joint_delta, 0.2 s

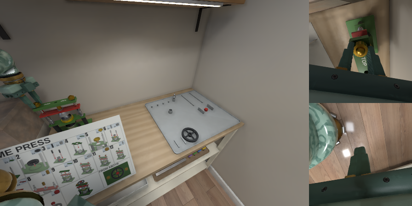R joints -5 12 -26 38 -3 -16 -3, 151 -289 466, 19 -5 -98, 66 -73 17, 0. L joints 55 86 -32 56 124 -129 -57, 318 731 1098, 0 0 -100, 94 34 0, 26. Torso joints 373. Base. Head 20 38. Camera 135 30 1422, 74 27 -61, 34 -94 0

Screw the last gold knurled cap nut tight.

R499500501501500499500500 L499507490505505512186491 B500500500
